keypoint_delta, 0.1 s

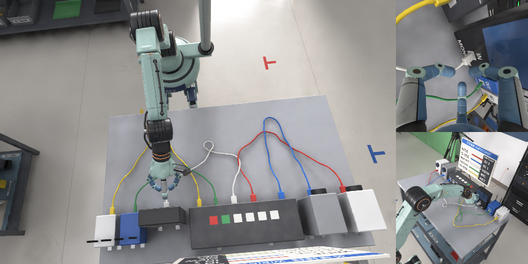R -177 879 138, -4 77 -64, -76 -44 -48, 28, tips 0 -22 133, 19 11 132, -19 11 132. Base. Camera 948, -6 92 39, 100 7 0

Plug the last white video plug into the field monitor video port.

R493469534519504507497497495t500493500i509505504m492505504 B500500500
